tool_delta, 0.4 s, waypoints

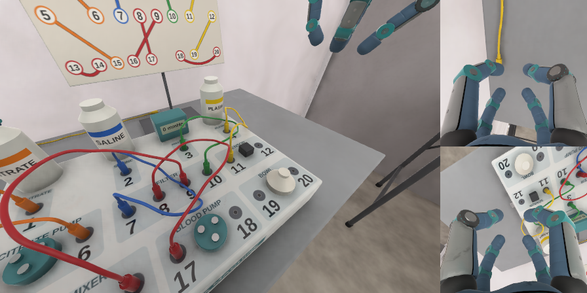R 154 19 228, -9 99 3, -80 -9 59, 40, tips 0 -26 123, 26 0 123, 0 27 123, -26 0 123. L -607 219 306, -12 98 15, 99 14 -10, 37, tips 0 25 123, 25 0 123, 0 -25 123, -25 0 123. Base. Head 0 41. Camera 1076, 0 66 75, 100 0 0

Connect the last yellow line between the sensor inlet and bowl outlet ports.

R500499500500500500501t500500500i500500500m500500500r500500500 L502456524501501501501t500500500i500500501m500500500r500500500 B500500500
